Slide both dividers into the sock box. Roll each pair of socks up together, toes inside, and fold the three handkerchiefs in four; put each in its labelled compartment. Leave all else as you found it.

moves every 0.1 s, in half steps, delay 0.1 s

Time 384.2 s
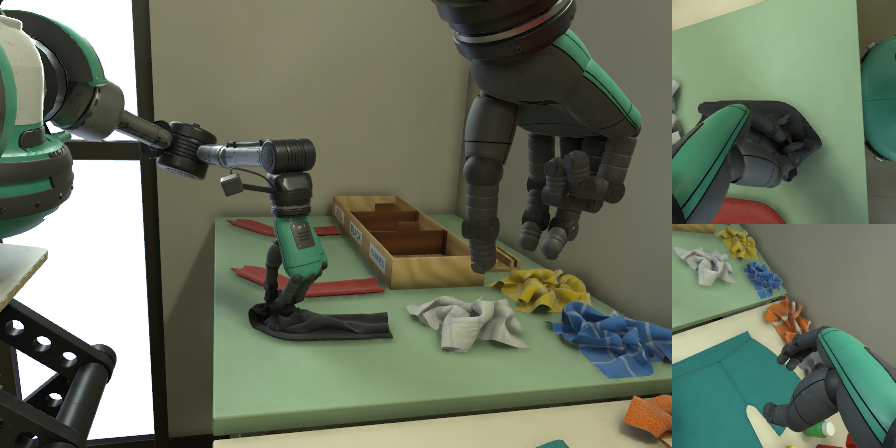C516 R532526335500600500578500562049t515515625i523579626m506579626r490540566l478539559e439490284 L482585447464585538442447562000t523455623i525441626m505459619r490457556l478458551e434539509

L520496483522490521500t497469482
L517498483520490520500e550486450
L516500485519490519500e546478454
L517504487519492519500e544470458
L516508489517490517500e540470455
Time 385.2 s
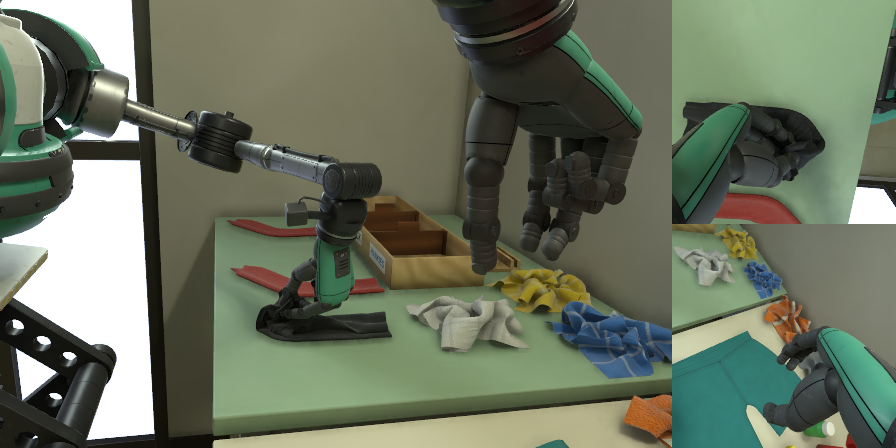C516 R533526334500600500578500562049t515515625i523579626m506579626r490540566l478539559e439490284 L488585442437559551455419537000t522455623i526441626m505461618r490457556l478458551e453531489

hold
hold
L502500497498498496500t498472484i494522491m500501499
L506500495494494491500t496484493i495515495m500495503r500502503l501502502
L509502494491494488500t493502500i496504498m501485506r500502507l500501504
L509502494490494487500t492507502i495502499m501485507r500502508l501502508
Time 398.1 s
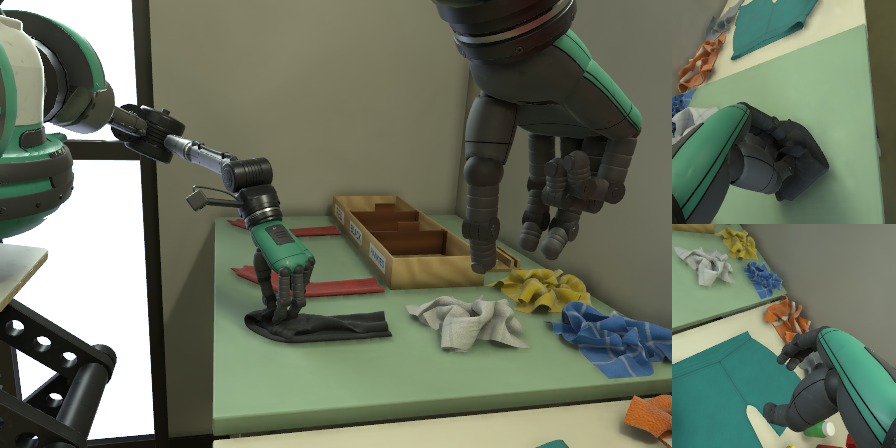C516 R532526335500600500578500562049t515515625i523579626m506579626r490540566l478539559e439490284 L483590442499600501431498573001t517457621i524440624m506442623r491459557l479460552e414533523

L496498505495500496500t501486494i498511496m499509496r499498499
L496498505495500496500t501481491i497514495m499512495
L495498504495500496500t502477489i497516494m499513494
L495498504495500496500t503475487i497517493m500514493
L495498504496500495500t503473485i497518492m500515492
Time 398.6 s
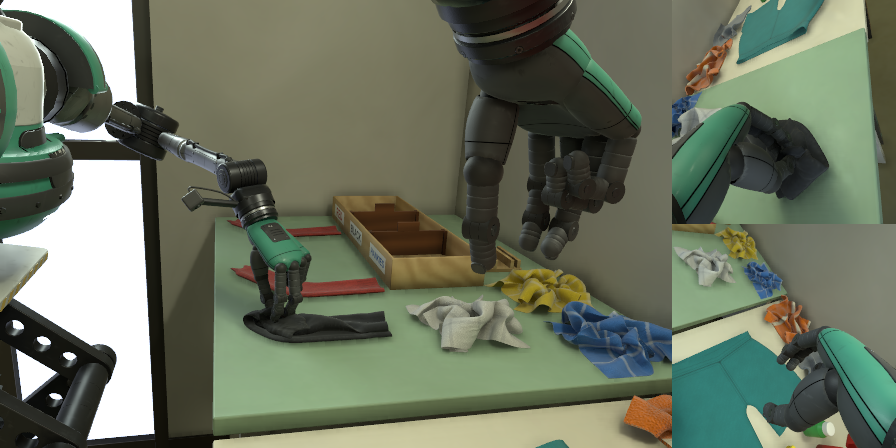C516 R532526335500600500578500562049t515515625i523579626m506579626r490540566l478539559e439490284 L482590443502600497431503573000t517457621i524441625m505444624r490457556l478458551e410532525

Li497519492
Lt502473485
L500500500t501472485i496519492
Lt501472485i494519492m495516492
hold
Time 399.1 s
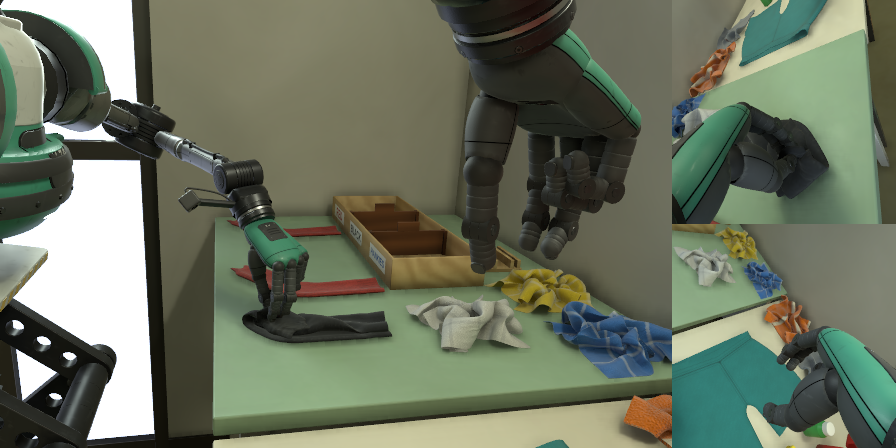C516 R532526335500600500578500562049t515515625i523579626m506579626r490540566l478539559e439490284 L482589444504600496431505573000t519457621i526442625m510444624r490457556l478458551e408532526

Li495520492
hold
Lt503471484i497521491m498516491
hold
Lt502474486i497519492m499514492r500500501
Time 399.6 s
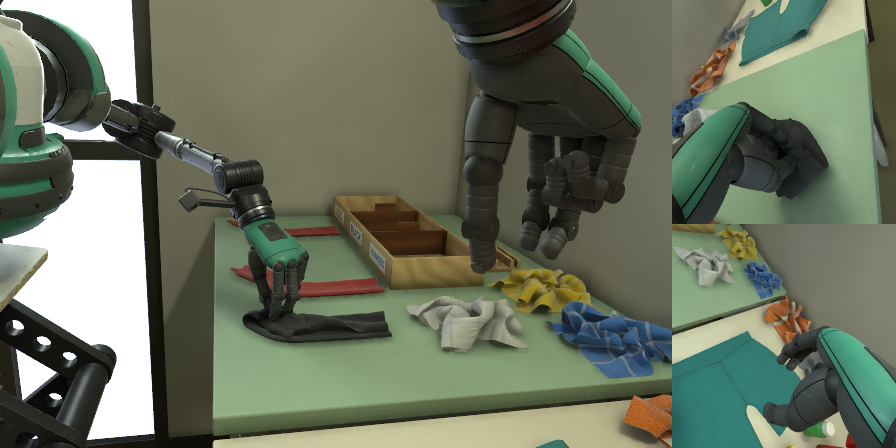C516 R532526335500600500578500562049t515515625i523579626m506579626r490540566l478539559e439490284 L482590444504600496431505573000t516457622i522441626m505445624r490457556l478458551e408532526

L501498498t502487495i501512496m501507497r500502503l500500502
Lt500504501i502501499m502497500r500501505l501503505
L503496500498500499500t498510503i500498500m501494501r500501505l501502504
L503496500t497512502i500496499m501493500r500501504l500501503
L503496500t498510502i500495500m501494501r500500502l500500502
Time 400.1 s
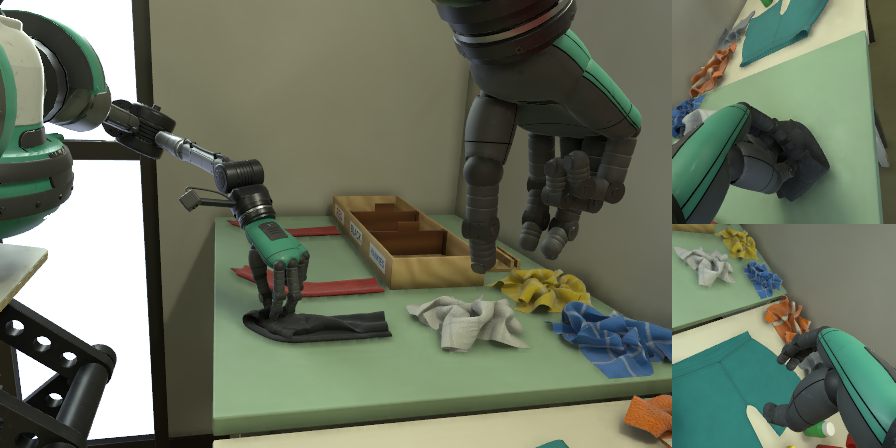C516 R532526335500600500578500562049t515515625i523579626m506579626r490540566l478539559e439490284 L482589444504600496432506573008t516464624i524441625m506441625r490459561l479461556e409532526

L502490497t499505500r500500502
L505478494502500504500t500501500m500499500r500500502l500500502e517492497
L506470492505500506500t500501500i500499500m500499500r500500502
L509466492507500508500i500499500r500500502l500500502
L516472485506498505500t501500500l501500501
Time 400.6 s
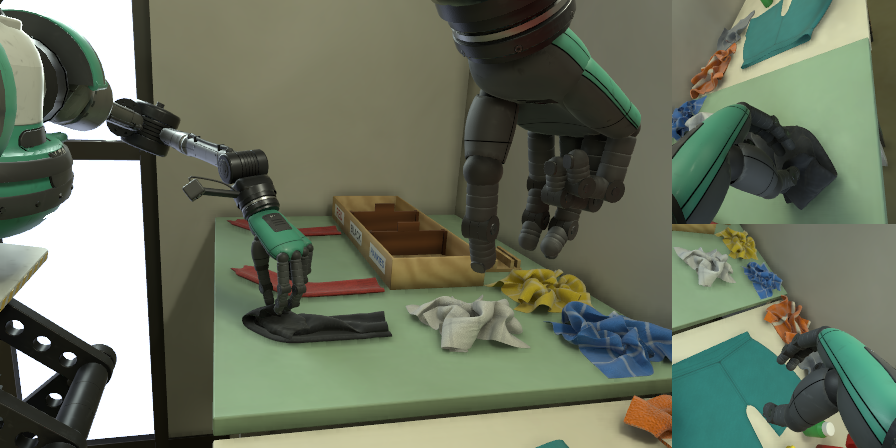C516 R532525335500600500578499562049t515515625i523579626m506579626r490540566l478539559e439490284 L483585443501600498431503573019t515471625i524437625m506436625r490459565l478461558e411530525

L529486474503494502500r500501501
L541498465502492501500
L546502462500490500500
L538508469502492501500
L519522484503496502500
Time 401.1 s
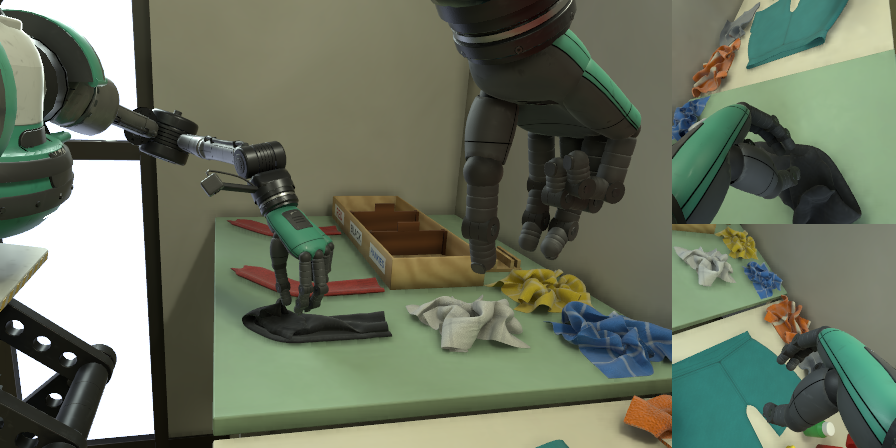C516 R532526335500600500578500562049t515515625i523579626m506579626r490540566l478539559e439490284 L492582435499600500427500569020t515471625i524436625m506436625r490460566l479461559e422534520

L505532496505498504500
L500536500505500504500
L500526500
L500514500502500501500
hold
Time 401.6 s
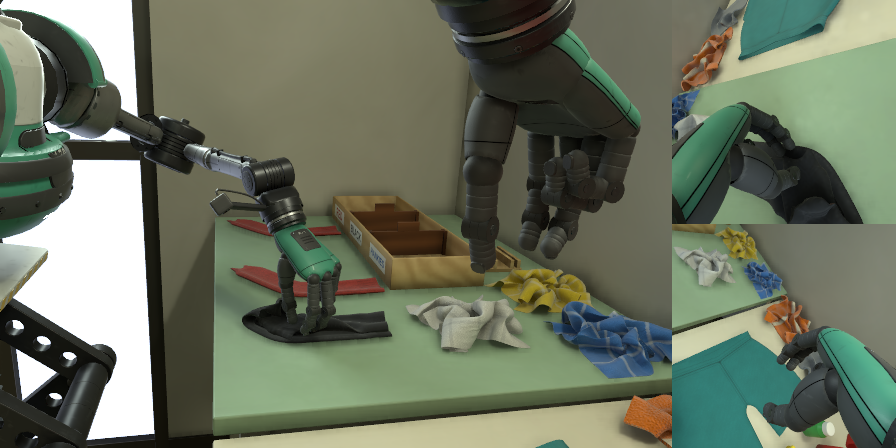C516 R532526335500600500578500562049t515515625i523579626m506579626r490540566l478539559e439490284 L493589434496600503427496568020t515471625i524436625m506436625r490460566l479461559e426537516

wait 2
L500500500
L500502500
L500504500
L498506499
L498506499
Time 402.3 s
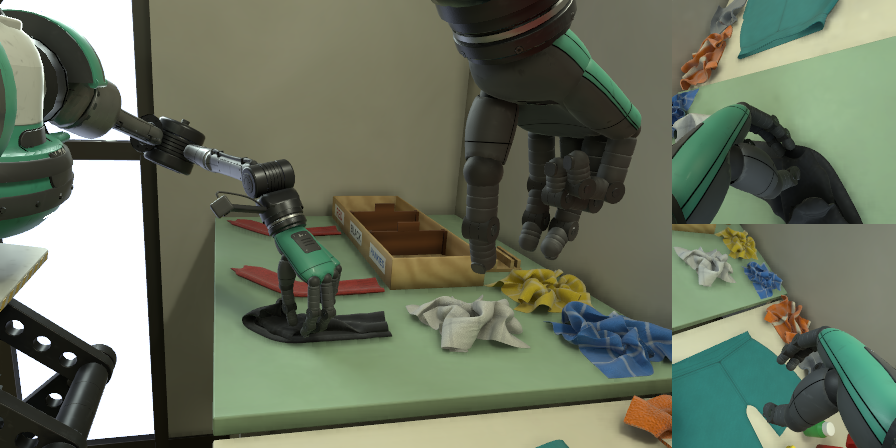C516 R532526335500600500578500562049t515515625i523579626m506579626r490540566l478539559e439490284 L493590434496600503427495568020t515471625i524436625m506436625r490460566l479461559e426538516

L500506500
L500504500
L500506500
L500506500t499500500
L499506502
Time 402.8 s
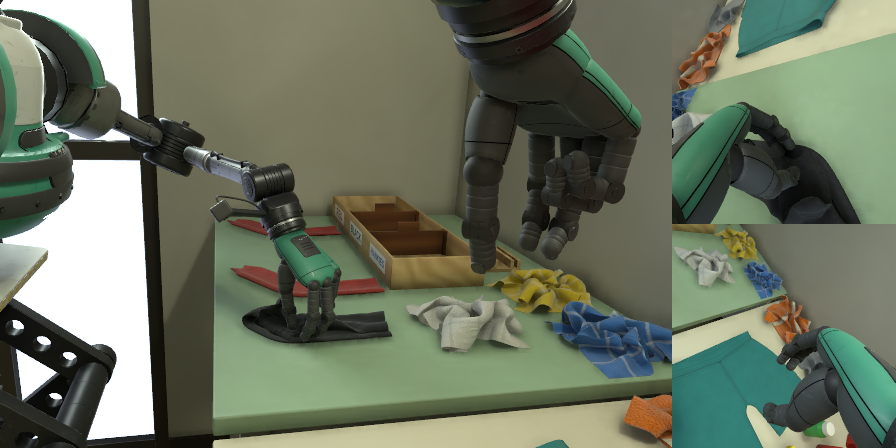C516 R532526335500600500578500562049t515515625i523579626m506579626r490540566l478539559e439490284 L493592434496600503427495568020t515471625i524436625m506436625r490460566l479461559e426538516

L499506502
L500498500
hold
hold
hold
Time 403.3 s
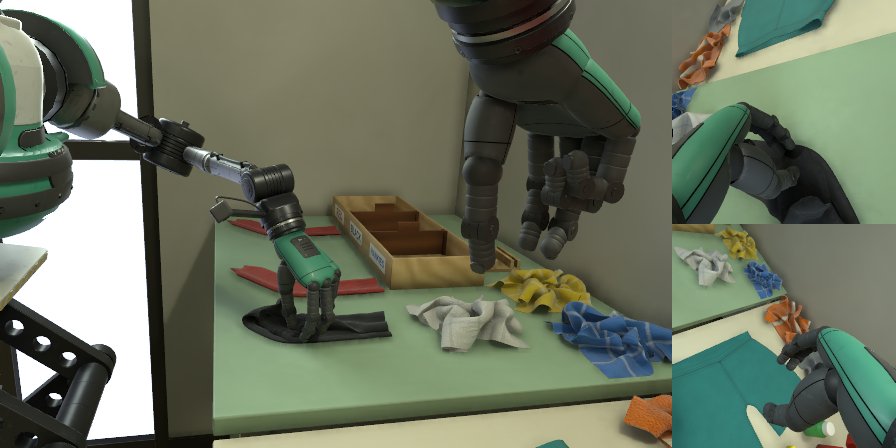C516 R532526335500600500578499562049t515515625i523579626m506579626r490540566l478539559e439490284 L493592434496600503427495568019t515470625i524436625m506436625r490460566l479461559e426538515

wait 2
L499502502t500504500i500497500m500497500
L496502505498500499500
L495500506498500496500t500506500i500496500m500496500
L495500506t500506500i500497500m500497500
L495502504t500507500i500496500m500496500
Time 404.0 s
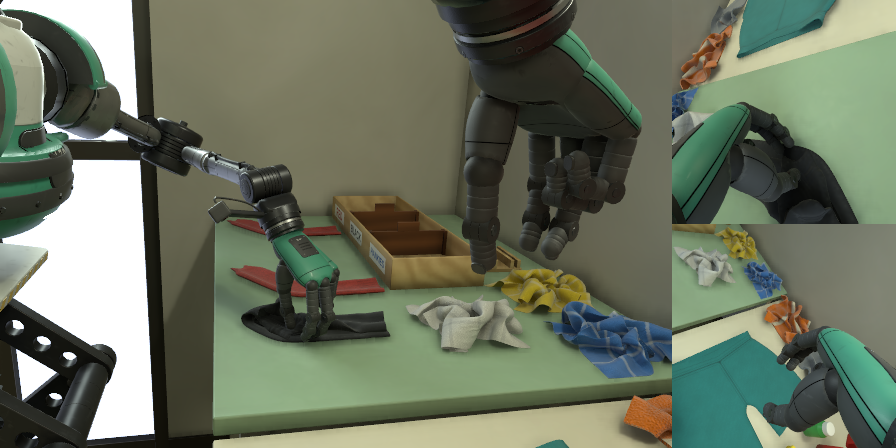C516 R532526335500600500578500562049t515515625i523579626m506579626r490540566l478539559e439490284 L493592435498600502426497568027t515474624i524432625m507432625r490460566l479461559e425538516

L495502504t500507500
L495500504t501507500i500496500m500496500
L496500505t501507500i500497500
L496502505498500499500t501507500i500496500m500496500
L495502504i500497500m500497500
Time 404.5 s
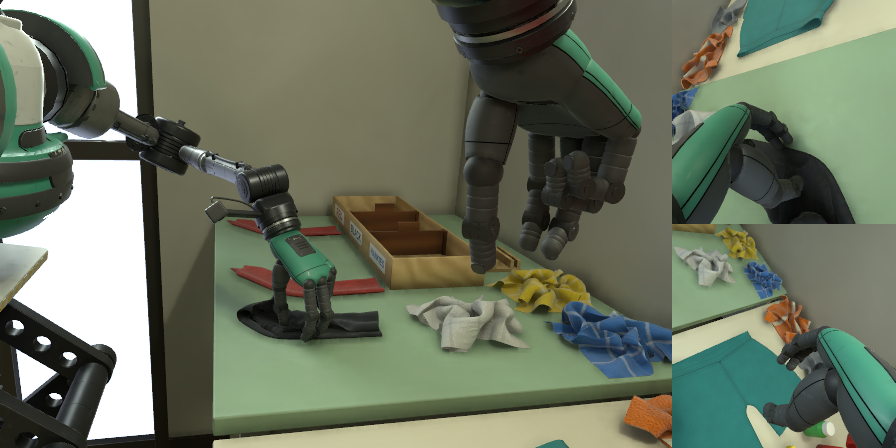C516 R532526335500600500578500562049t515515625i523579626m506579626r490540566l478539559e439490284 L492592436498600502426497568041t515483624i524427625m507427625r490460566l479461559e423538517

L495500504t500506500i500496500m500495500
L495500504i500497500m500497500
L495500504t500506500i500496500m500496500
L495500504i500497500
L496500505t500505500i500496500m500496500
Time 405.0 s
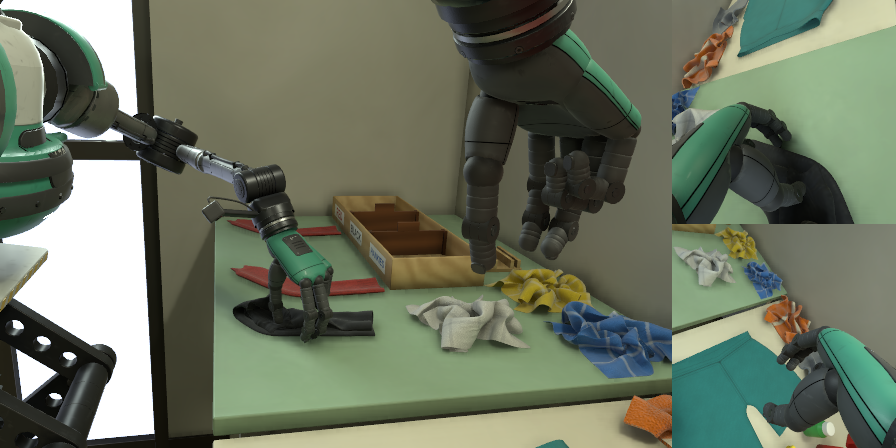C516 R532526335500600500578500562049t515515625i523579626m506579626r490540566l478539559e439490284 L491592437498600502426498568053t515490624i524421625m507421626r490460566l479461559e422538518

L496502505i500497500
L496502505t500505500i500496500m500496500
L495500504498500499500i500497500
L495500504t500505500i500496500m500496500
L495502504i500497500
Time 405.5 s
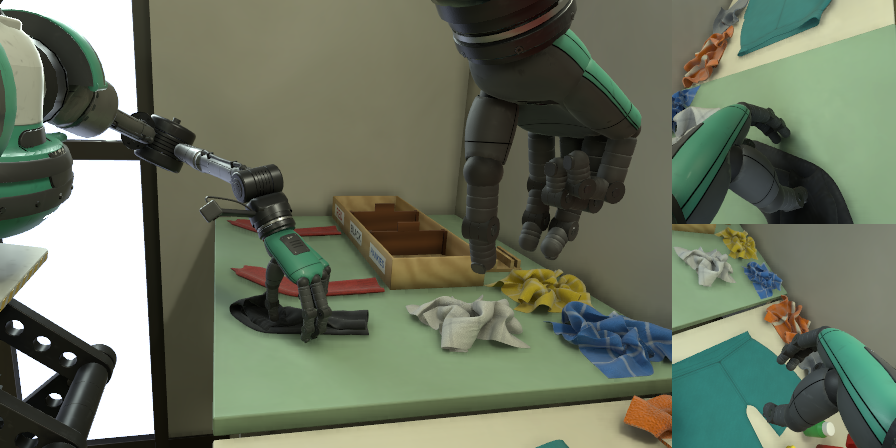C516 R532526335500600500578499562049t515515625i523579626m506579626r490540566l478539559e439490284 L490592438499600501426498568064t515495624i524416625m507416626r490460566l479461559e420537519

L495502504t500504500i500496500m500495500
L495500504i500497500
L496500505t500505500i500496500m500496500
L496502505i500497500
L496502505t501505500i500496500m500496500
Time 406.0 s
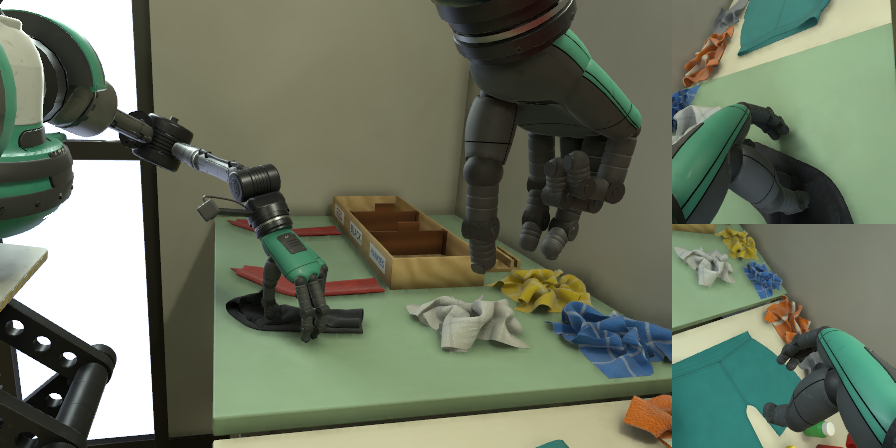C516 R532526335500600500578500562049t515515625i523579626m506579626r490540566l478539559e439490284 L489592439499600501426498568075t515500624i524410625m507410626r490460566l479461559e419537520

L495500504i500497500
L495500504t501504500i500496500m500496500
L495500504i500497500
L496502505t500504500i500496500m500496500
L496502505
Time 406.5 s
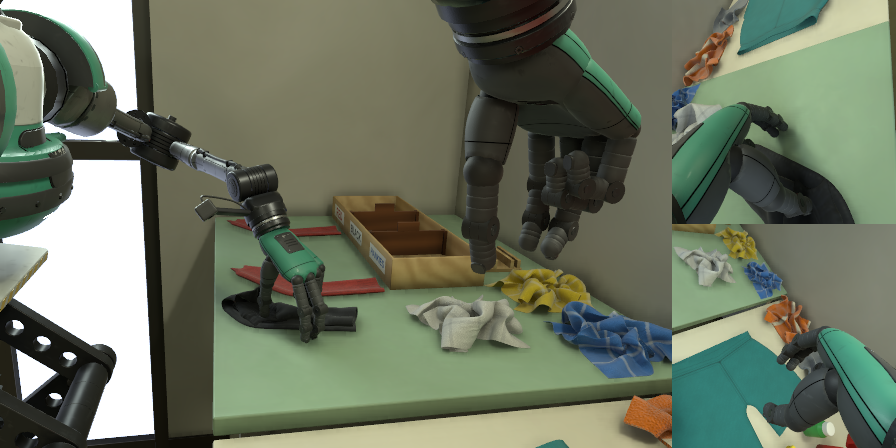C516 R532526335500600500578500562049t515515625i523579626m506579626r490540566l478539559e439490284 L488592440499600501426498568085t516505624i524405625m507405626r490460566l479461559e418536521

L498500503
hold
L499500502
Lt500499500
hold
Lt500498500
hold
L500500500498500499500t500498500
L499496502493496492500t500497500
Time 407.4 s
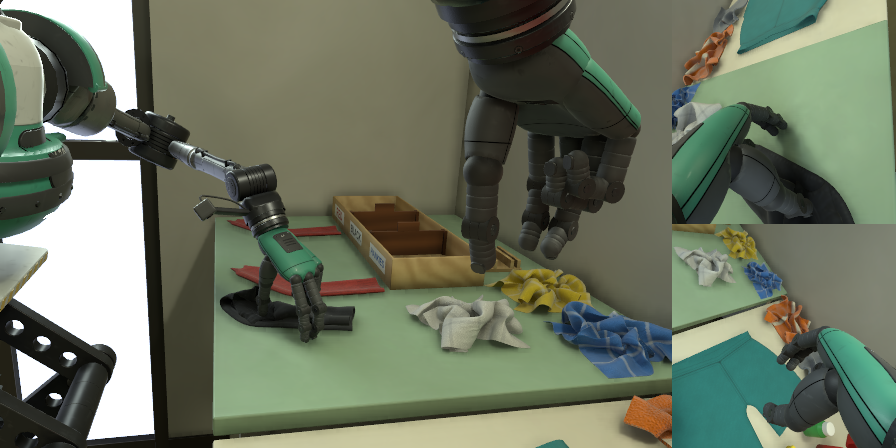C516 R532526335500600500578499562049t515515625i523579626m506579626r490540566l478539559e439490284 L487592440499600501426498568089t515506624i524402625m507402626r490460566l479461559e417536521

L498492506486492485500
L496490509483490480500
L494490511481490479500t500497501
L494490511481490479500
L496490509483490480500t500495501i500502500m499502500
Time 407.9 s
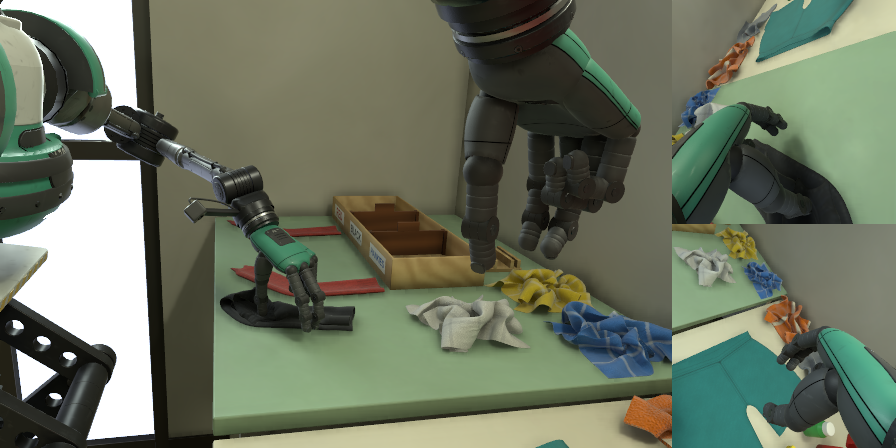C516 R532525335500600500578499562049t515515625i523579626m506579626r490540566l478539559e439490284 L487590441511599491423514563087t515504624i524402625m507402626r490460566l479461559e409535524

L494494508487486483500i500501501m499501500
L494498508492482487500t500489501i499505501m500505500r500500498l500500499
L494502508494480491500t500497500i500504500m500504500r500499500l500500501
L493502510496478492500t501497500i500504499m500505500r500500501l500500501
L493502510496478492500t501499499m500505500r500500501
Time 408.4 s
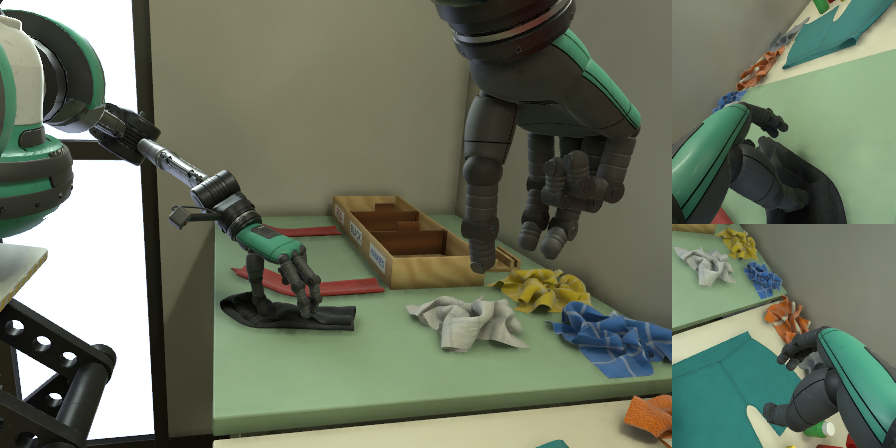C516 R532526335500600500578499562049t515515625i523579626m506579626r490540566l478539559e439490284 L486589443525596485419529551075t514497625i523407626m506407626r490460565l479461559e400535526

L493504510496478492500t501498500i500503500m500505500
L494504508496478492500t501497500i500505500m500505500
L492504507496478492500t501496500i500507500m500505500
L492504507497478490500i500504500m500505500
L494504508497478490500t501497500i500505500m500505500
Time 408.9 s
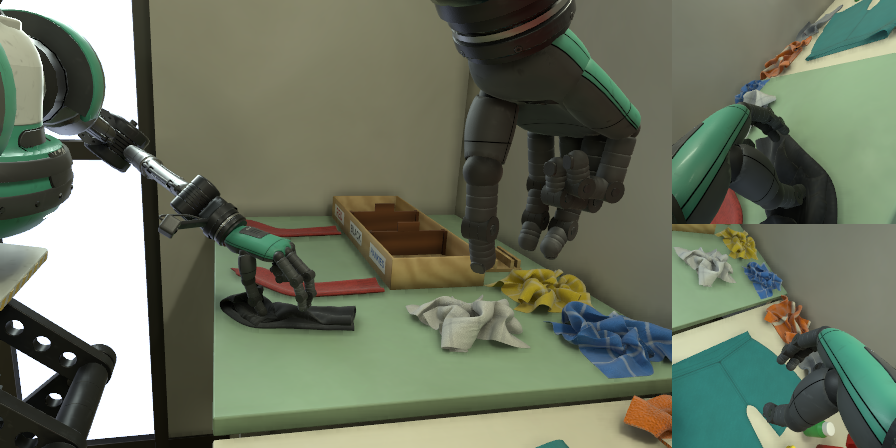C516 R532525335500600500578499562049t515515625i523579626m506579626r490540566l478539559e439490284 L485588446533593488413536535062t514490625i524413625m506414626r490460566l479461560e394538525

L494504508496478492500t501497500i500505500m500505500
L494504508496478492500t501497500i500506500m500505500e487518490
L494504508496478492500t501497500i500505500m500505500e487518490
L494504508498478493500t501497500i500505500m500506500e488520489
L498506506499484504500t500497500i500505500
